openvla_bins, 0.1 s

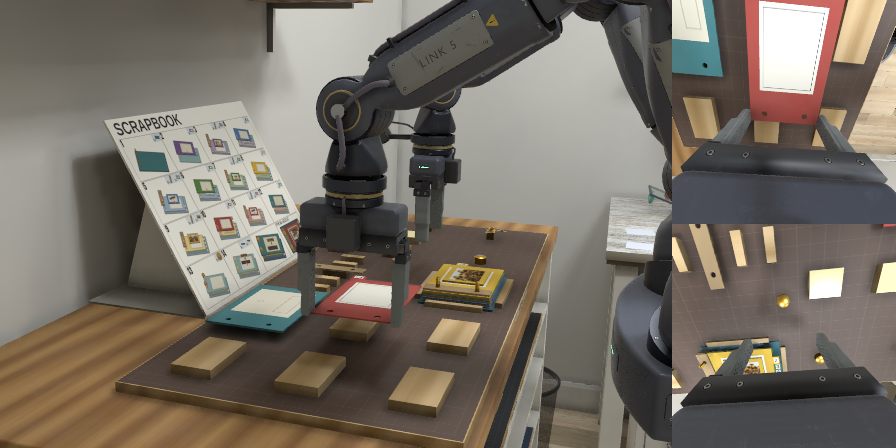R 151 6 1294, -1 98 22, 33 -20 92, 92. L 18 95 895, -2 98 22, 94 9 -32, 94. Base. Camera 374, 1 -97 -22

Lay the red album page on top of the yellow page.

122 124 144 127 128 127 213 139 125 144 128 128 128 196 128 128 128
